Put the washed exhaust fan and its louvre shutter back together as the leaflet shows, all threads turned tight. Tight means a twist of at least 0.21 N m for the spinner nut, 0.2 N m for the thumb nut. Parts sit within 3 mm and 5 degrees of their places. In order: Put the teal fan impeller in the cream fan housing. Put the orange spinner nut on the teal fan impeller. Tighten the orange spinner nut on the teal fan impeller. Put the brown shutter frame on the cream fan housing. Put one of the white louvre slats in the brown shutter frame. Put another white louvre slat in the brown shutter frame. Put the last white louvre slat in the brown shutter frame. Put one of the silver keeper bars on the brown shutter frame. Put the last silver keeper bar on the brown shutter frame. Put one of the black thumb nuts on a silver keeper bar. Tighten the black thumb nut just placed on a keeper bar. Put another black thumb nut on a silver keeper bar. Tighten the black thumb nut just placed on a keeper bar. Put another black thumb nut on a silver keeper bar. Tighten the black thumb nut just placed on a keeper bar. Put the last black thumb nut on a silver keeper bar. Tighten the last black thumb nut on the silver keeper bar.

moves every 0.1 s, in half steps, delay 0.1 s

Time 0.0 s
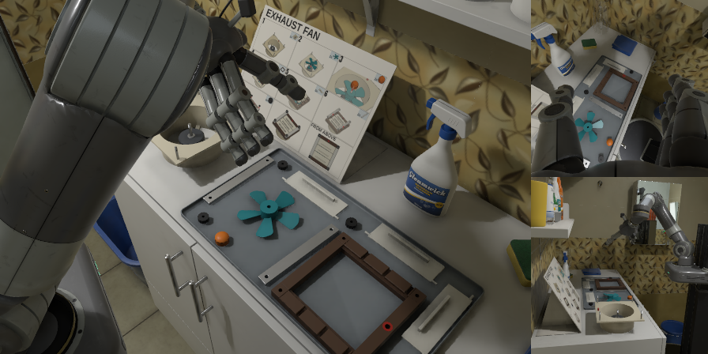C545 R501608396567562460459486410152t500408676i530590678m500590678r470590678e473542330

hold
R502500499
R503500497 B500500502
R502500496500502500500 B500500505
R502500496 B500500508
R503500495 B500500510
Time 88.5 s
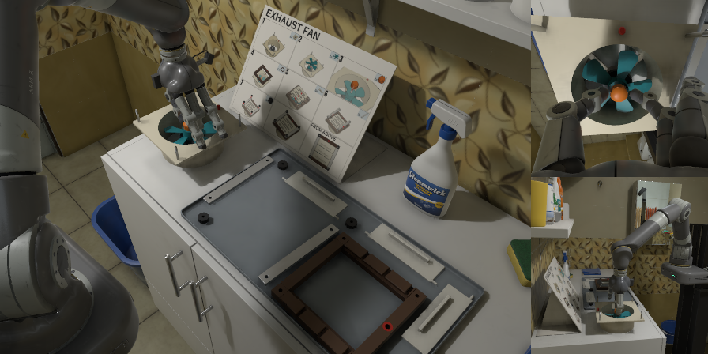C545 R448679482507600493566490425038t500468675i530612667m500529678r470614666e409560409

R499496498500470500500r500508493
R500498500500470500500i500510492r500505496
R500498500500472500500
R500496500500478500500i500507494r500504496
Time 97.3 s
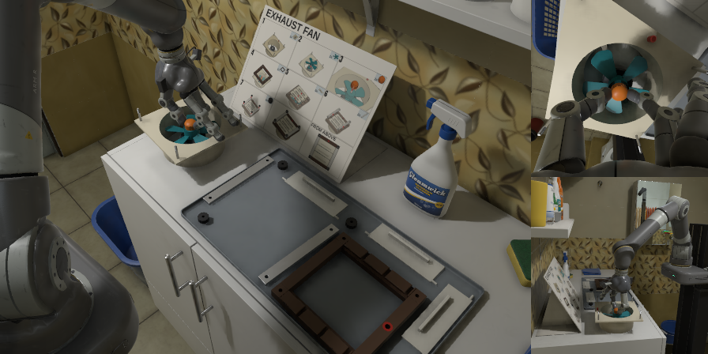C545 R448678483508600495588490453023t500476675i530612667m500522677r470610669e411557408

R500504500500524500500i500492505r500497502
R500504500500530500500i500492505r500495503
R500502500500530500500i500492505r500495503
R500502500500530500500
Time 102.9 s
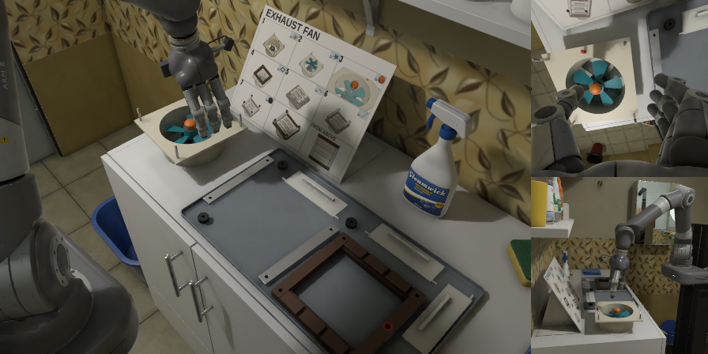C545 R462660469510599510542505409112t500427676i530564678m500562678r470564678e410541390

R551502446516522497500t500509499i500488500m500488500r500488500
R554502446514520499500t500510500i500488500m500488500r500488500
R557502446512520498500t500511500i500488500m500488500r500488500
R556504445510522500500t500511500i500488500m500488500r500488500
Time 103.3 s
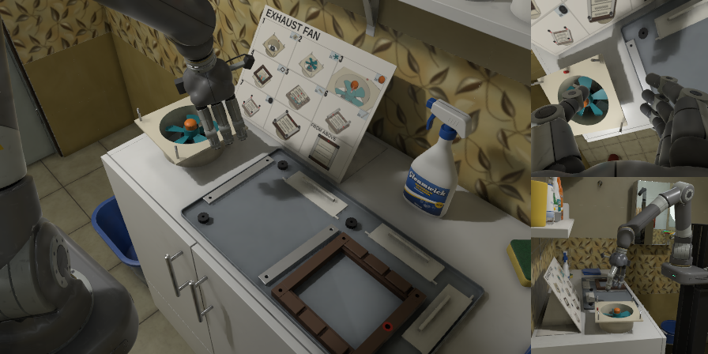C545 R476660456514597522525517405086t500437676i530548678m500546678r470548678e416534379

R554504446510522500500t500511500i500488500m500488500r500488500
R556506445508522501500t500510500i500488500m500489500r500488500
R554506446506522501500t500511500i500495500m500495500r500495500
R554506446504522502500t500512500i500495500m500496500r500495500
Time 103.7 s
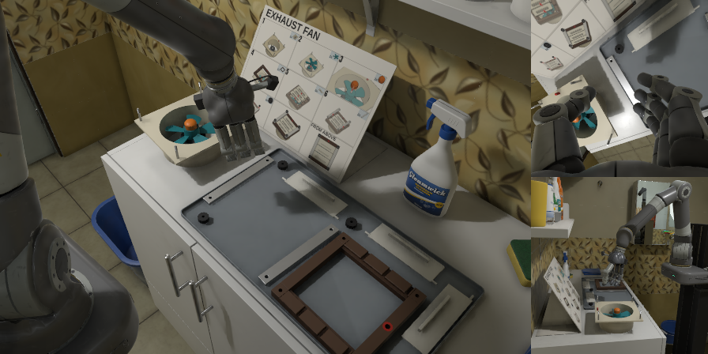C545 R488661444518595526509525403061t500449676i530534678m500533678r470535678e421532374

R554506446504522502500t500512500r500497500
R554506446503522500500t500512500
R555506448500522500500t500503500i500498500m500498500r500498500
R555508448500522503500t500509498i500494499m500494499r500494499
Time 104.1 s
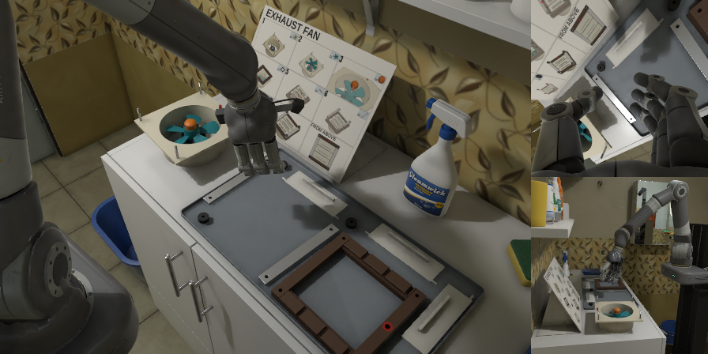C545 R500663432521594525492527404046t500462676i530531678m500531678r470531678e425532373

R555508448500522503500t500502500i500499500m500499500r500499500
R555508448500522503500t500509498i500496499m500497499r500496499
R554510446499522506500t500502500i500503500m500503500r500502500
R554510449498522507500
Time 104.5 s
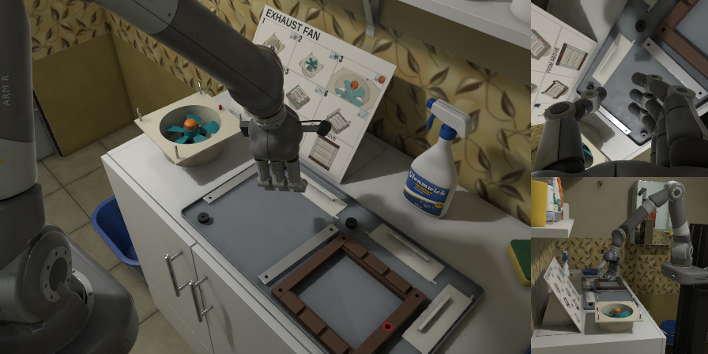C545 R512665420522595521475527407037t500467675i530528678m500528677r470528678e431533375

R557510449498522507500t500499501m500503501
R555512448496522508500
R557512446496522508500
R557512446495522509500
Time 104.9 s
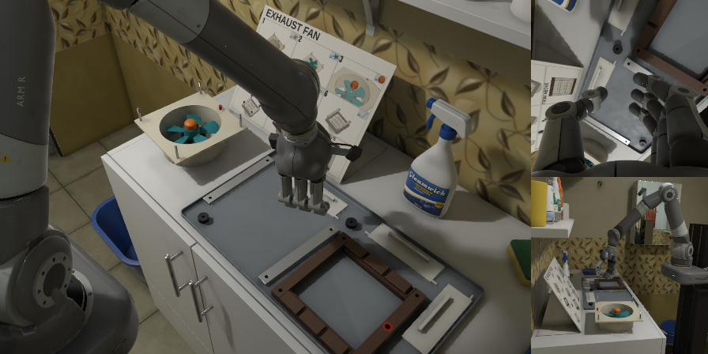C545 R524667409519597516458523412040t500467676i530531678m500531678r470530678e439537380

R555512448494522512500
R555514450494520512500
R555514450493520513500
R552514450491522515500
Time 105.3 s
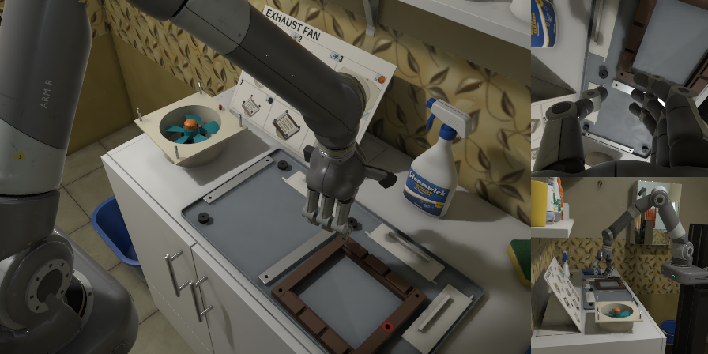C545 R535670399514599510445516418040t500467676i530531678m500531678r470530678e447543384

R552516453491520515500
R547520457492518512500
R544522459492518512500
R536526468493514511500
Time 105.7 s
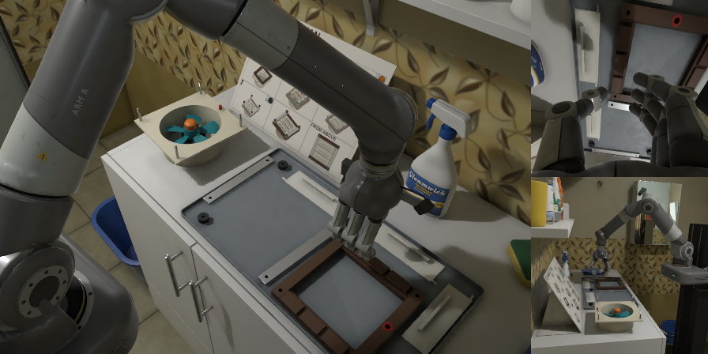C545 R547674387502600501430503429040t500467676i530531678m500531678r470530678e463556390

R525530477495510507500
R514528486497506503500
R506522495
R503512497
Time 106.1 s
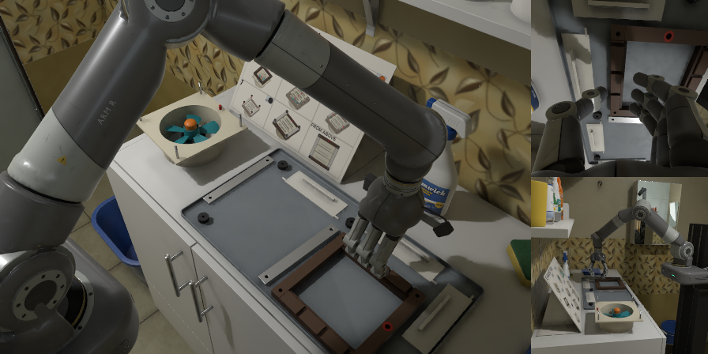C545 R552680382497600498426496433040t500467676i530531678m500531678r470530678e469562392

hold
hold
R498500501
hold
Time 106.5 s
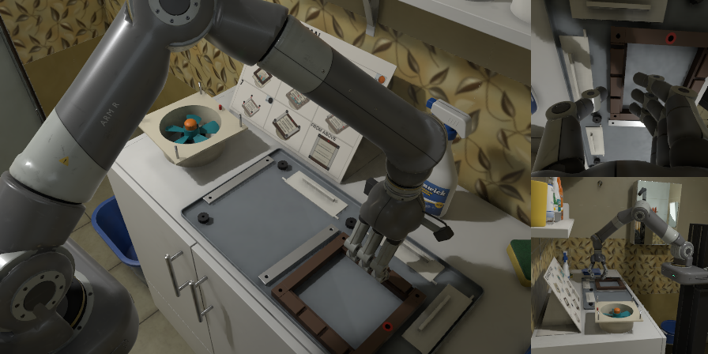C545 R552681382498600498426497433040t500467676i530531678m500531678r470530678e469562392

hold
R500520500498500501500
R498540501
R500546503
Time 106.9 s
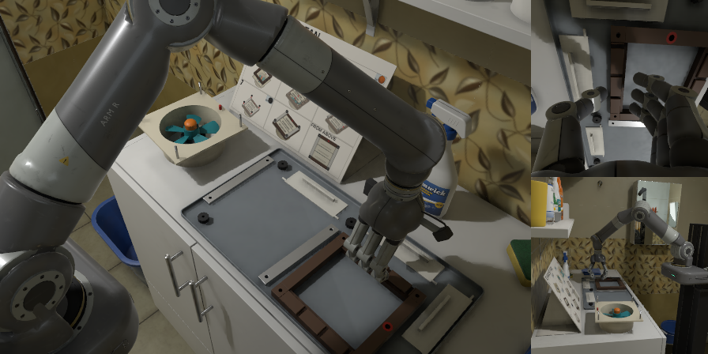C545 R552684382497600497426496433040t500467676i530531678m500531678r470530678e471565393

R500540503
R499530498
R500518500
R500510500
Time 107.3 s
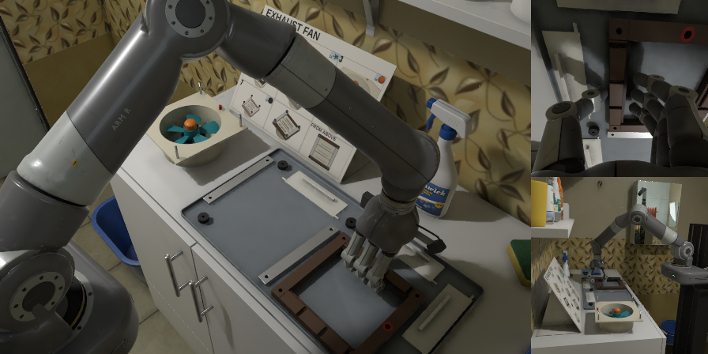C545 R552692383497600497426496433040t500467676i530531678m500531678r470530678e473568394

R499508498
R499506498
hold
hold
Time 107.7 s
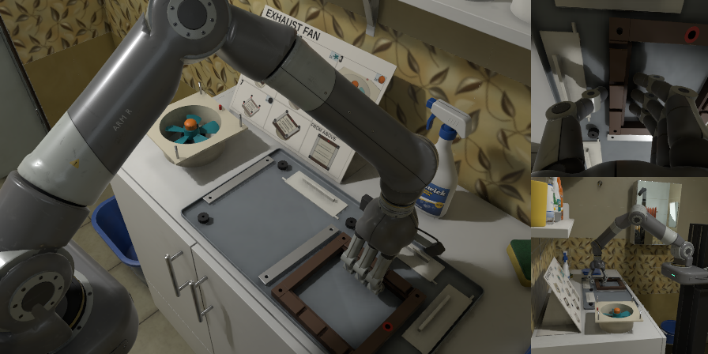C545 R552693383498600498426497433040t500467676i530531678m500531678r470530678e473568394

Rt500504500i500497500m500495500r500497500
Rt500505500i500496500r500496500
Rm500494500
Rt500505500i500496501m500494500r500496501
Rt500505500i500496501m500495500r500496501
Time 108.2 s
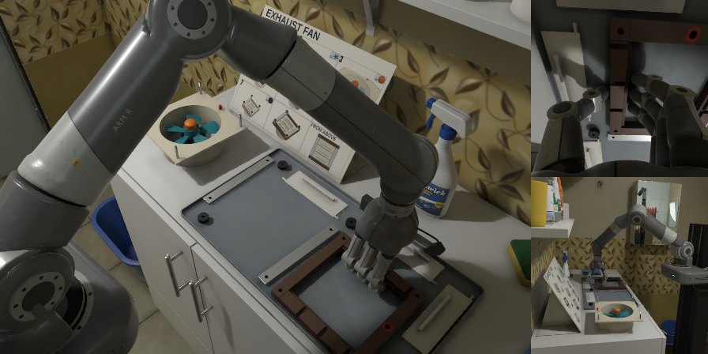C545 R552693383498600498426497433034t500469676i530528678m500526678r470527678e473568394

Rt500506500i500496500m500494500r500496500
Ri500494500m500500499r500494500
Rt500507499i500494499r500494499
Rt500502499i500495500r500498500
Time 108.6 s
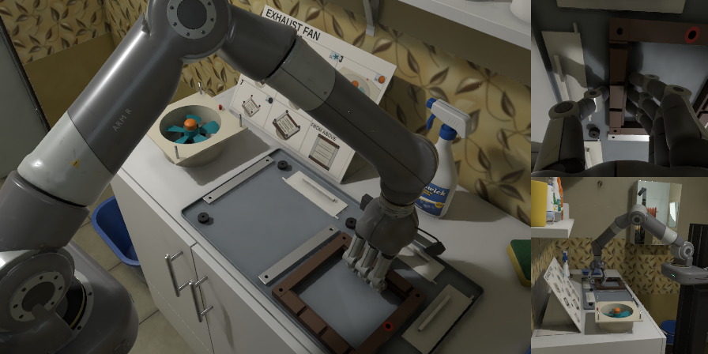C545 R552693383498600498426497433029t500470677i530523678m500523678r470522678e473568394

Rt500507498i500498499m500496499r500498499
Rt500516494i500494497m500491498r500493497
Rt500525491i500490496m500486497r500489496
Rt500526490i500489496m500488497r500488496
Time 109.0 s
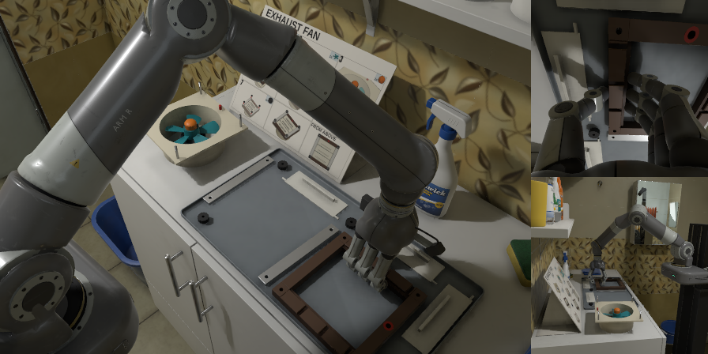C545 R552693383498600498426497433026t500471676i530521678m500521677r470521678e473568394

R497498497
R497490497m500488496
R499482498i500489496
R500478500
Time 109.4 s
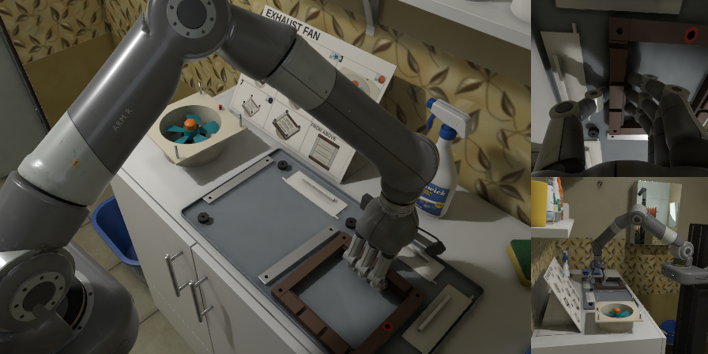C545 R552691383497600497426496433025t500473675i530521678m500521678r470521678e472567394

R500472500
R500464500
R500464500
R498470501t500522492i500487496m500486495r500486495
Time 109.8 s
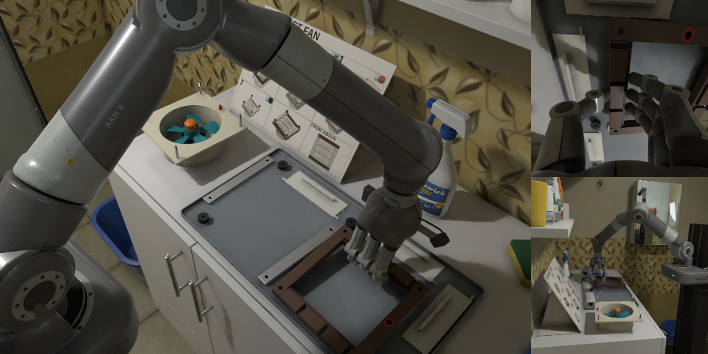C545 R552685383498600498426497433025t500473675i530522678m500522678r470522679e470565393

R501484502
R500494500
hold
hold
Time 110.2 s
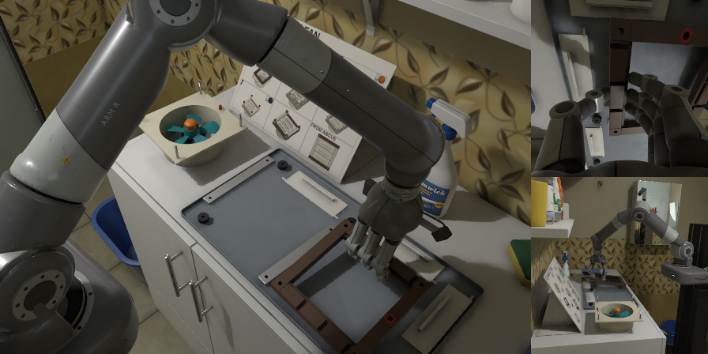C545 R552682383497600498426496433024t500474675i530520678m500521678r470522679e469563392

R481490518498494501500
R460482540500486500500t500520493
R443474559499480498500i500490496m500489496
R432470568499476498500r500489496
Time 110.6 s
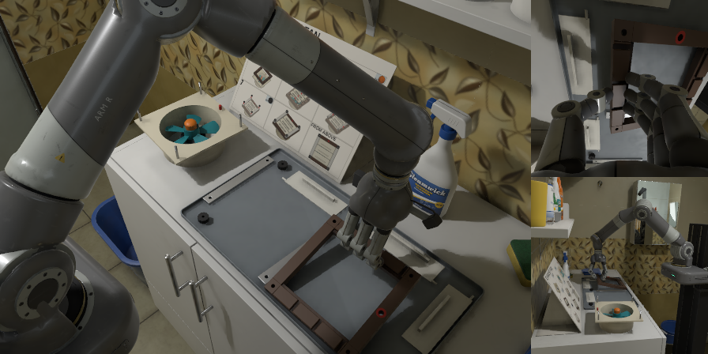C545 R546679388497600497431496428017t500478674i530518677m500518677r470518677e465560393

R429468571499474498500t500518493m500488496
R426470570498474501500
R423474570498474501500t500519492i500492497
R424476572497474500500i500493498m500491497r500491497
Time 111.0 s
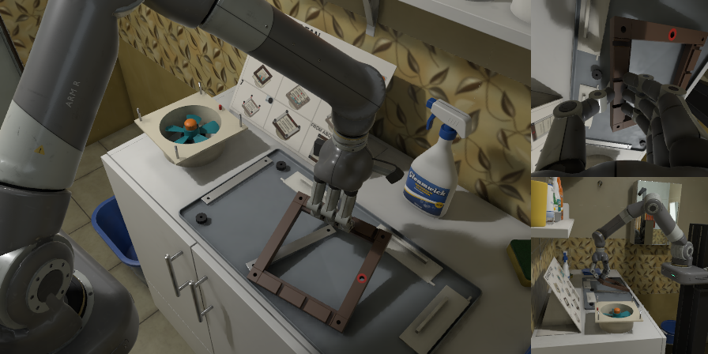C545 R530671406500600496449497414011t500480674i530513675m500514677r470515677e447551395

R423476570498474501500i500495499e442472493
R421476571498474501500t500518492i500500501m500488495r500487495e448476490
R421480571498474501500
R423482573498474501500t500517493i500497499m500487495r500485494
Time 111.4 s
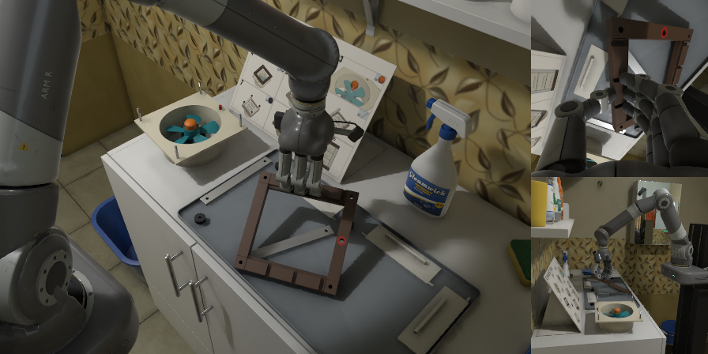C545 R515667420502600495465496406009t500483673i530509675m500516678r470517678e437546394

R424482574498476501500
R425480576498476501500
R427482575498474501500t500515494i500497499m500485493r500484493
R425484573498472501500t500510496i500497500m500492498r500495499
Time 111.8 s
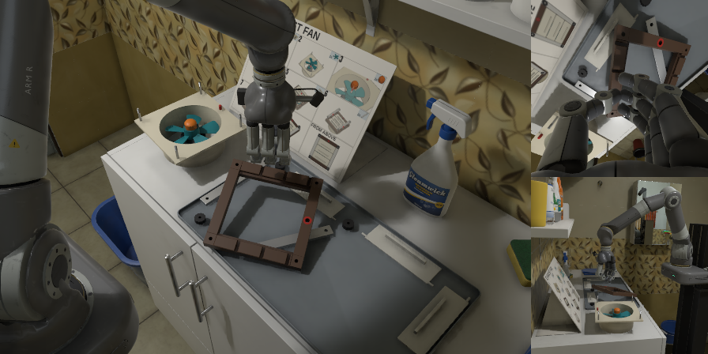C545 R497662438503600493488494401000t500492670i530506674m500510676r470504672e424544393

R428486573497472500500i500497500r500499501
R430488569497476500500t500493506i500504505m500500503r500507507
R457494542498486501500t500493506i500504505m500499502r500505506
Rt500495505i500502504m500497501r500503504
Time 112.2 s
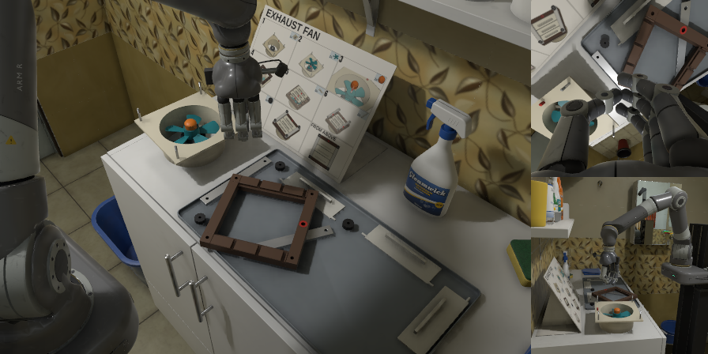C545 R483660452505600492505492400000t500489674i530508677m500511678r470507677e418545395

Rt500500502i500499501m500495500
Rt500503501
Rt500507497i500495498m500496498r500495498
Rt500513494i500493497m500492496r500493497
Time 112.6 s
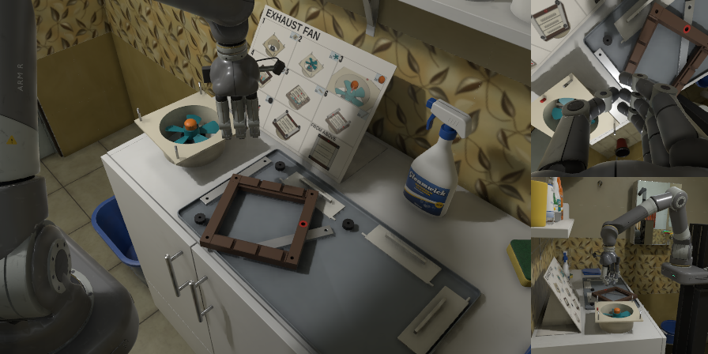C545 R483660452504600492505492400000t500488676i530507678m500509679r470507678e419545395

Rt500507497i500496499m500495498r500496499
R500500500t500502499i500503501m500497499r500503501
Rt500485506i500523507m500515505r500524508
Rt500457510i500568507m500532507r500568508
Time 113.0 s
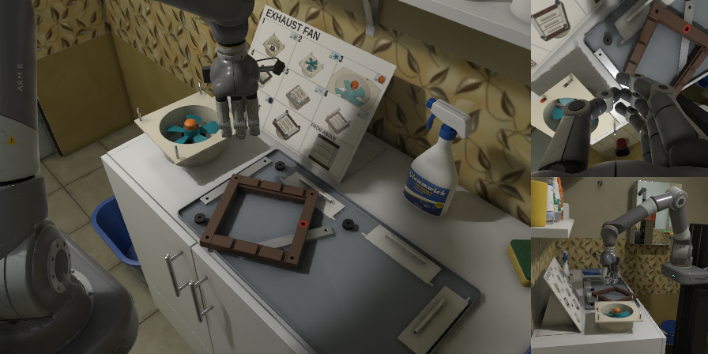C545 R483660452504600492505492400000t500489676i530508679m500511679r470508679e419545395

Rt500428504i500605488m500560505r500605488
Rt500434499i500599474m500561498r500598473
Rt500457495m500544495
Rt500476493m500529492
